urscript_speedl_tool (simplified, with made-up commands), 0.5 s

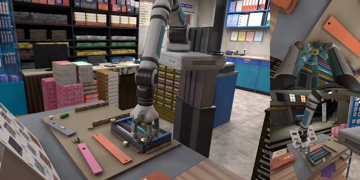R 45 405 709, 0 100 0, -33 0 94, 24, tips 0 -20 146, 20 -6 147, 12 16 146, -12 16 147, -19 -6 147. Base. Camera 485, 1 27 96, 100 -2 0

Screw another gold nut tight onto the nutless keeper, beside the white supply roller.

speedl(in_tool([-0.001, -0.001, 0.000, 0.00, -0.01, -1.96]), a=5)
rq_move(208)
set_thumb([0.000, -0.003, 0.001])
set_index([0.003, -0.002, 0.000])
set_middle([0.002, 0.002, 0.000])
set_ring([-0.002, 0.002, 0.000])
set_little([-0.002, -0.001, 0.001])
set_base([0.000, 0.000, 0.000])
